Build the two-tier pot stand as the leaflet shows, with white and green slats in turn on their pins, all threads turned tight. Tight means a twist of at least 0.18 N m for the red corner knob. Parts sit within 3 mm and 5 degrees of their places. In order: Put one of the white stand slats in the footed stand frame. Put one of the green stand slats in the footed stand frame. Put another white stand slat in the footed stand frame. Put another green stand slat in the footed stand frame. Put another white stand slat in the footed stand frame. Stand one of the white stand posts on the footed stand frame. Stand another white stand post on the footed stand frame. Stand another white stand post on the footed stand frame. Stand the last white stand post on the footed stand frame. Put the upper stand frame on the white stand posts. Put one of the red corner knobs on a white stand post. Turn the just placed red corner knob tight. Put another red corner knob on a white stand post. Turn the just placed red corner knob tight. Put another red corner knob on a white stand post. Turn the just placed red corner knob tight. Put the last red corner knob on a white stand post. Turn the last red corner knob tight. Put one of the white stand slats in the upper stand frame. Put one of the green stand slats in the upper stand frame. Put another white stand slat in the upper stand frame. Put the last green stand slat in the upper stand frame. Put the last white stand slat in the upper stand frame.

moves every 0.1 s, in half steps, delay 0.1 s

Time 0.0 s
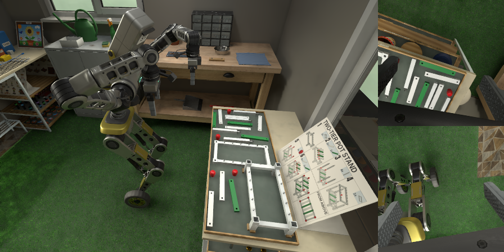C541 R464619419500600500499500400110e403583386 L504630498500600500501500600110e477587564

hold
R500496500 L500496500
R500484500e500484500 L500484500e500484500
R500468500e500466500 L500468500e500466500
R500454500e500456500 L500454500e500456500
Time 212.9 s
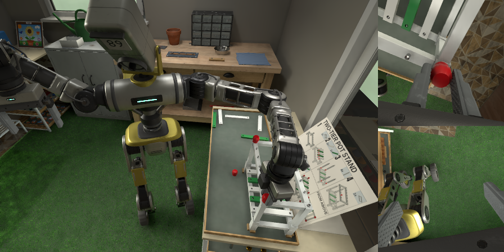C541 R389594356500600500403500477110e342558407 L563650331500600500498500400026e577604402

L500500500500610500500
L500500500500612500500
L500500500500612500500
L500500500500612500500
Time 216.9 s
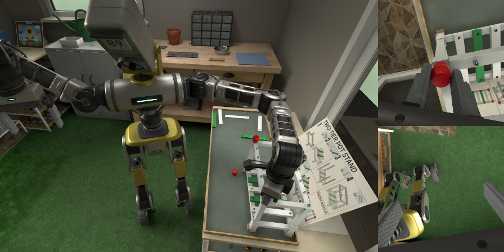C541 R389594356500600500403500477110e342558407 L563650331500600500562500578026e577604402

L500500500502610500500
L500500500502612500500
L500500500500612500500
Re500502500 L500500500500612500500e500496500
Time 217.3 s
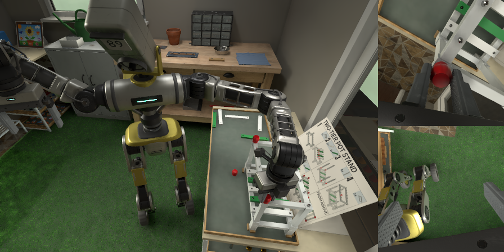C541 R389594356500600500403500477110e342559407 L563650331500600500600500507026e577604402

L500500500500612500500
L500500500500610500500
L500500500500612500500
L500500500500614500500e498498498
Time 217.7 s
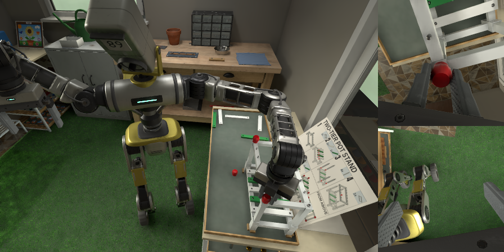C541 R389594356500600500403500477110e342559407 L563650331500600500573500432027e577604402

L500500500500614500500
L500500500500614500500
L500500500500614498500
Re500502500 L500500500500614500500e500494500
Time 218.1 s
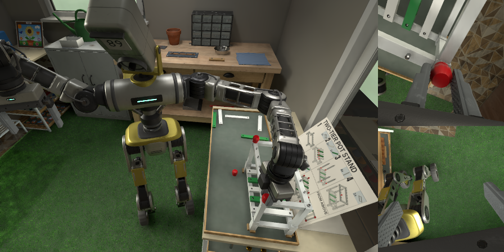C541 R389594356500600500403500477110e342559407 L563650331500600500499500400027e577604402

Re504498506 L498500500500614500500
L500500500500614500500
L500500498500614500500
L500500498500614500500
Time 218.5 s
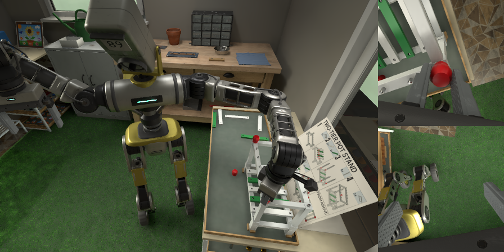C541 R389594356500600500403500477110e343558407 L563650331500600500426500433027e577603402

L500500500500606500500e498494500
L500500500500568500500
L500500500500528500500
hold
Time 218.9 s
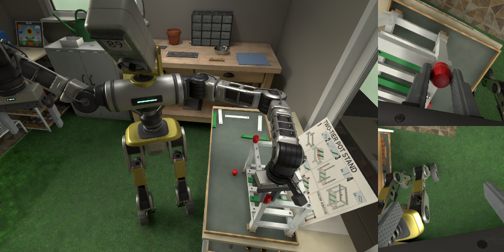C541 R389594356500600500403500477110e343558407 L563650331500600500400500495027e577603401

hold
L500500500500502500511
hold
hold
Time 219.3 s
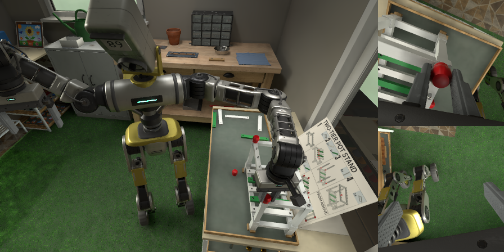C541 R389594356500600500403500477110e343558407 L563650331500600500400500498037e577603402

hold
hold
hold
L500480500
L498460504500496500500
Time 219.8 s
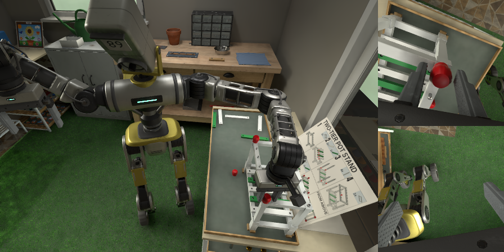C541 R389594356500600500403500477110e343558407 L563650331500600500400500499037e577603402

L487454519500476500500
L478464537500452500506
L469490552500428500500
L464516562500412500500
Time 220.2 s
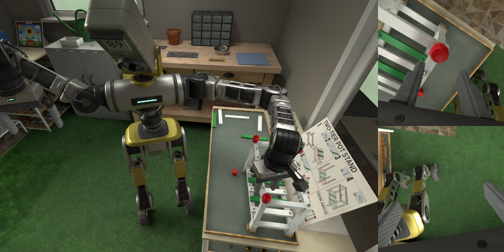C541 R389594356500600500403500477110e343558407 L559642336501600500403500474043e578600404

L466532562500406502500
L470534558500404502493e513504543
L473534552500402500500
L475534548500402500500
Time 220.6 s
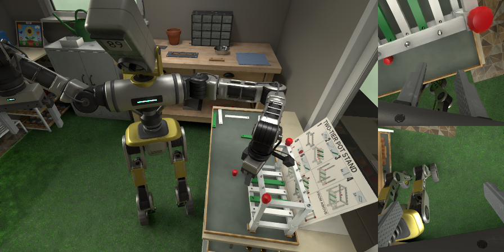C541 R390594356500600500403500477110e343558407 L552648350500600500443500418036e582602414

L479536547502404502500
L481534545500404502500
L481534543500404500500
L481534541500404500500
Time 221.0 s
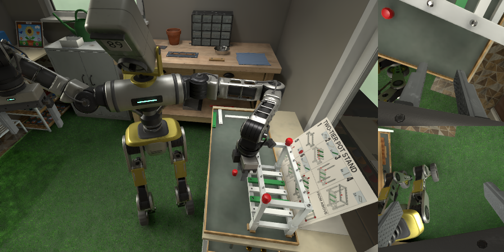C541 R390594356500600500403500477110e343558407 L548656359500600499511499401036e583604421

L483534541500404502500
L484534541500404502500
L486536541502404500500
L488536541500402500500e502500528
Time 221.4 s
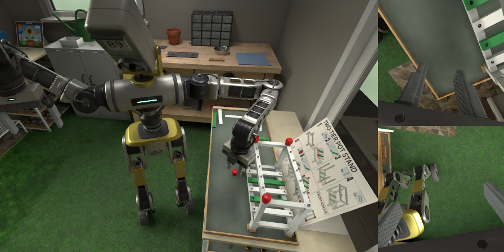C541 R389594356500600500403500477110e343558407 L544663368500600500574500432036e584606428

L488538541500402500500e502500530
L491538543500404500500e500504530
L493540543500404500500e500504530
L493540543500404500500
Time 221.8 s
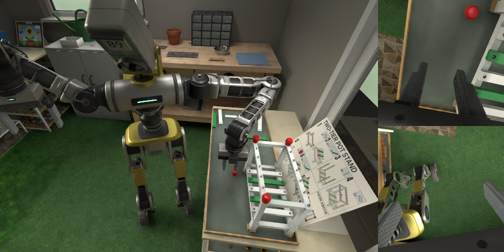C541 R389594356500600500403500477110e343558407 L542671377501600500600499498036e584607434

L497544544500404500500
L501548544500404500500
L509550546498404500500
L517554545498404500500
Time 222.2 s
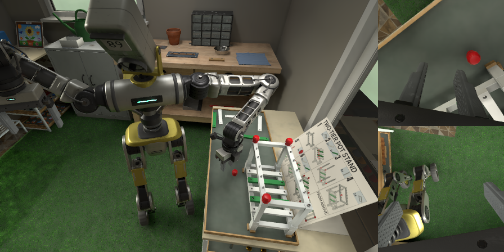C541 R389594356500600500403500477110e343558407 L541681387501600500577499564036e584608441

L537556542500404502500
L554554535500412500500
L561540522500440500500
L553524509500470500500
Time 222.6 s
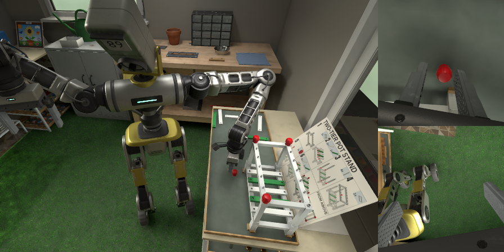C541 R389594356500600500403500477110e343558407 L550693395500600500521500598036e583606450

L532510500500488500500
hold
hold
hold
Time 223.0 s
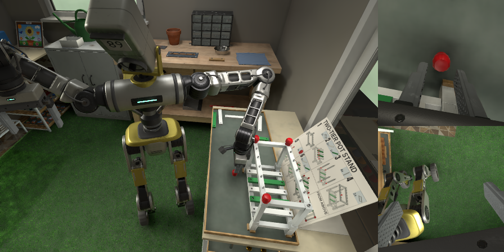C541 R389594356500600500403500477110e343558407 L556695396500600500512500599036e582604452

hold
L500520500
L500538500
L498544500
L500540500
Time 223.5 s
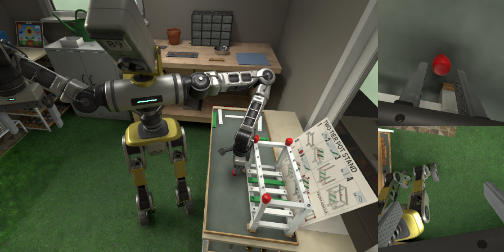C541 R389594356500600500403500477110e343558407 L556699396500600500512500599036e583606450

L500524502
hold
L500500500
hold
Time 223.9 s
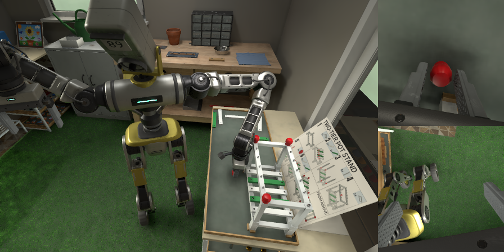C541 R389594356500600500403500477110e343558407 L556705396500600500512500599036e583608448

L500500500500500500463
hold
hold
hold
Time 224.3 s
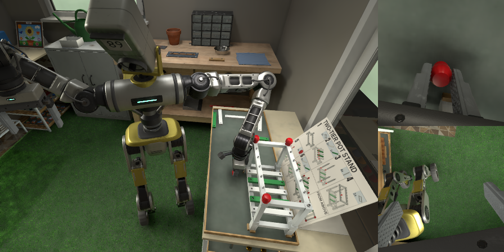C541 R389594356500600500403500477110e343558407 L556705396500600500512500599026e583608448

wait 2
L496482496
L489462491500498500500
L474450476500490500500
L463448460500484500500
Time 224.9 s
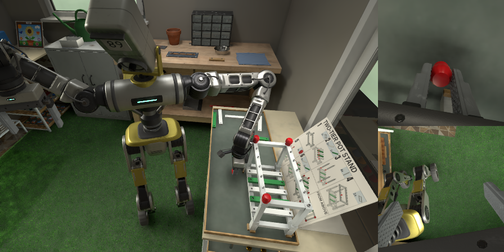C541 R389594356500600500403500477110e343558407 L554699394500600500511500599026e583607449

L465444450500480500500
L473440448500478500500
L483436445500476500500
L489436445500472500500e505498458
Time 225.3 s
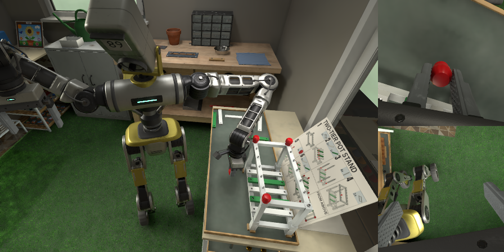C541 R389594356500600500403500477110e343558407 L547687384500600500495500600026e584608443

L497436444500470500500e504492460
L503436444500470500500
L505436446500468500500
L509436445500466500500
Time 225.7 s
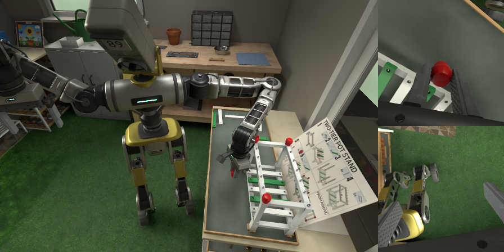C541 R389594356500600500403500477110e343558407 L547673372500600500473500596026e584608434

L515438445500466500500
L517438445500466500500
L521438445500464500500
L523438445500464500500
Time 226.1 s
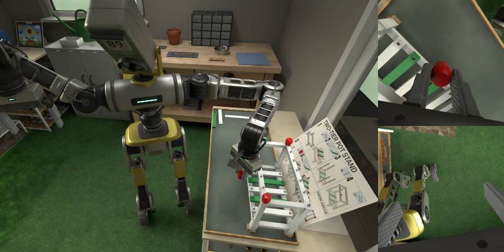C541 R389594356500600500403500477110e343558407 L550659360500600500449499586026e584606425

L527440446498464498500
L529442446498464498500e490480461
L533444446500464500500e487476457
L535446446500466500500
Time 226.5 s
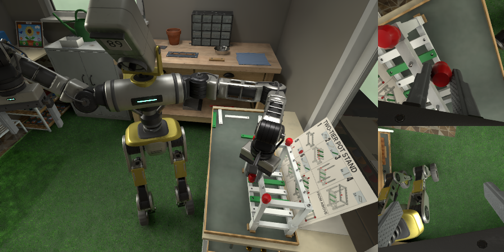C541 R389594356500600500403500477110e343558407 L556646348500600500427500569026e582603416

L539448448500466498500
L543448447500466498500
L549454449498468500500
L555460451498470500500
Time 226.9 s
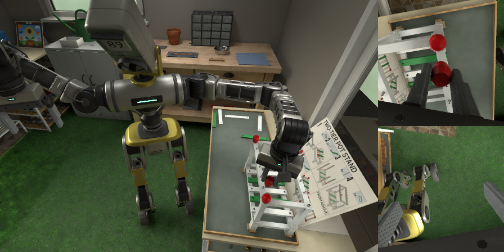C541 R389594356500600500403500477110e343558407 L565634336500600500412499548026e579598406

L563470452500472498500
L569480456500472498500
L574500467500474498500
L577520479500478498500
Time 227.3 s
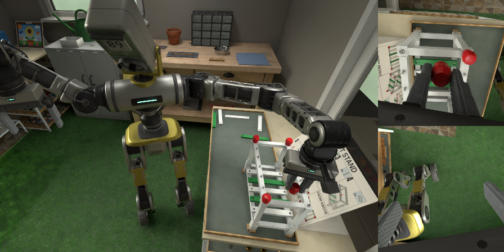C541 R389594356500600500403500477110e343558407 L578628326499600500404499528026e573595396

L572540494500480498500
L564552504498484498500
L551554511498490498500
L537546514
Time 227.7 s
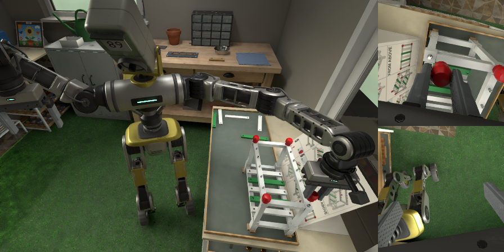C541 R389594356500600500403500477110e343558407 L593637326500600500401500514026e571596393

L519526509500498500500e506502506
Le502494502
L500500500
hold
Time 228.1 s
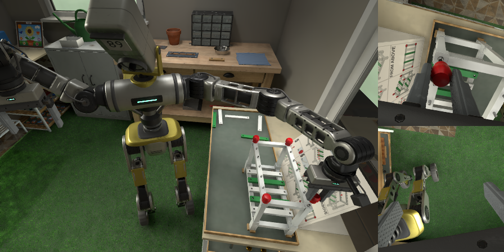C541 R389594356500600500403500477110e343558407 L596642327500600500401500513026e573598394

hold
hold
L500514500
L500528498
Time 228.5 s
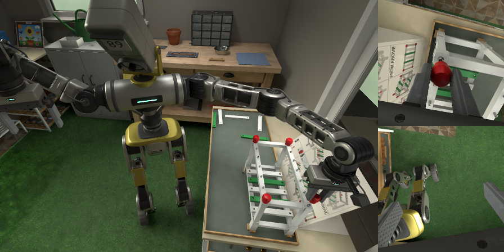C541 R389594356500600500403500477110e343558407 L596642327500600500401500513026e573598394

L502534498
L500530498500502498500
L500518500
L500506500500500500500
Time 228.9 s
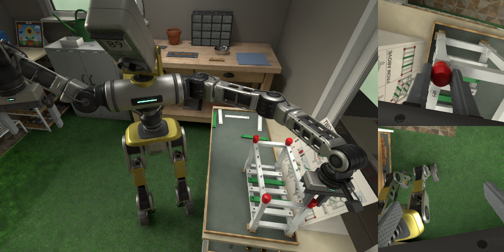C541 R389594356500600500403500477110e343558407 L596649327500600500401500514026e573601395

hold
hold
L500504500500512500500
L500504500500528500500
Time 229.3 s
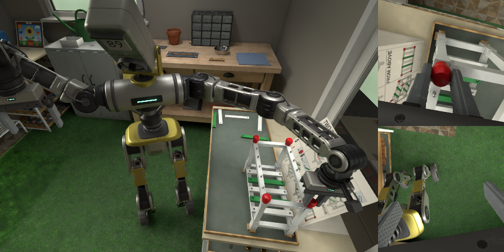C541 R389594356500600500403500477110e343558407 L596649327500600500401500514026e573601395

L500504500500562500500
L500504500500596500500
L500504500500612500500
L500504500500616500500
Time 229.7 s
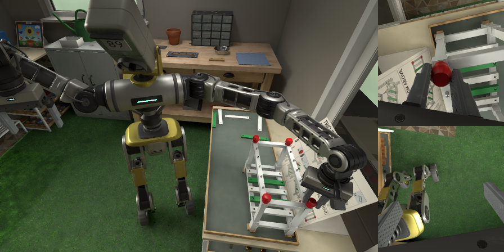C541 R389594356500600500403500477110e343558407 L596649327500600500422500563026e573602395

L500504500500616500500e500492500
L500504498500616500500
L500504500500616500500
L500504498500616500500
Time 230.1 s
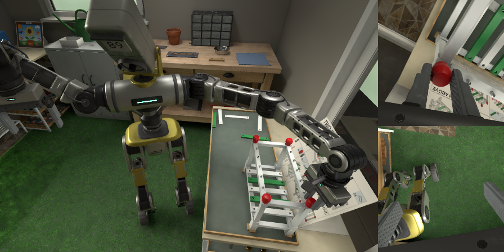C541 R389594356500600500403500477110e343559407 L596649327500600500496500600026e573601395

L500504498500616500500
L500504498500616500500
L500502500500616500500
L500502500500614500500e502494498
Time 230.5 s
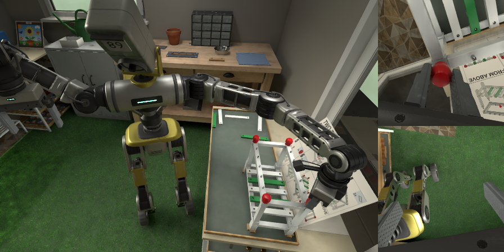C541 R389594356500600500403500477110e343559407 L596649327500600500573500569026e573602395

L500502500500614500500
L500502500500614500500
L500502500500616500500
L500502500500616500500
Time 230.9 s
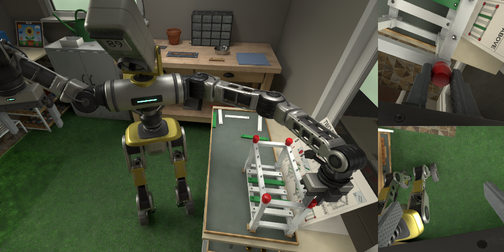C541 R389594356500600500403500477110e343558407 L596649327500600500600500490026e573601395

L500502500500614500500e500496500
L500502500500614500500
L500502500500614500500
L500502500502614500500
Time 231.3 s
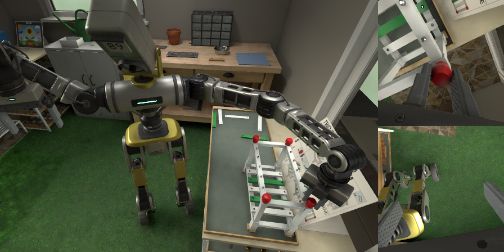C541 R389594356500600500403500477110e343559407 L596649327501600500558500419026e573601395

L500502500502614500500
L500502500500614500500e502494502
L500502500500614500500
L500502500502614500500
